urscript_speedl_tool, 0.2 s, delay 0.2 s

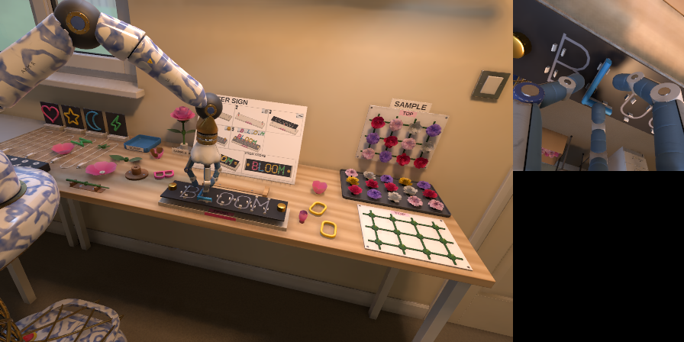R -126 477 751, -6 100 -2, 97 6 -24, 37, tips 0 -27 147, 23 14 146, -23 13 147. Base. Camera 550, 4 48 88, 100 -8 0

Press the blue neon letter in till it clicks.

speedl(in_tool([-0.009, 0.030, -0.002, -0.07, 0.05, 0.56]), a=5)
rq_move(188)
set_thumb([0.000, 0.000, 0.000])
set_index([0.000, 0.000, 0.000])
set_middle([0.000, 0.000, 0.000])
set_base([0.000, 0.000, 0.00])
